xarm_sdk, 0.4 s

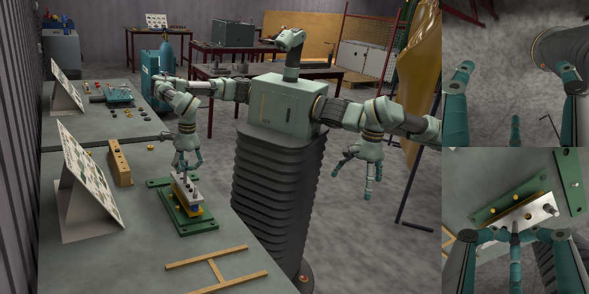R 505 -135 161, 0 0 -100, -100 0 0, 14, tips 0 -16 132, 13 7 132, -12 7 132. L 290 403 228, 0 0 -100, 0 -100 0, 142, tips 0 82 147, 71 -41 147, -71 -41 147. Base. Camera 1349 572 753, -76 -51 -41, -58 81 7
right.set_servo_cartesian([505.3, -135.2, 160.7, -180.0, 0.0, -89.9])
right.set_gripper_position(85)
right.move_thumb(0.0, -16.4, 132.0)
right.move_index(13.4, 6.6, 131.7)
right.move_middle(-12.3, 6.8, 131.6)
left.set_servo_cartesian([290.2, 403.2, 228.2, 179.8, -0.1, 0.1])
left.set_gripper_position(850)
left.move_thumb(0.0, 82.0, 146.6)
left.move_index(71.1, -41.0, 146.5)
left.move_middle(-71.1, -41.0, 146.5)
base.move(0.0, 0.0, 0.0)

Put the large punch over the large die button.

right.set_servo_cartesian([505.6, -134.3, 142.4, -179.1, -0.4, -89.9])
right.set_gripper_position(2)
right.move_thumb(0.0, -11.2, 129.2)
right.move_index(7.8, 1.3, 127.7)
right.move_middle(-7.2, 3.1, 128.4)
left.set_servo_cartesian([290.1, 403.3, 228.2, 179.9, 0.0, 0.1])
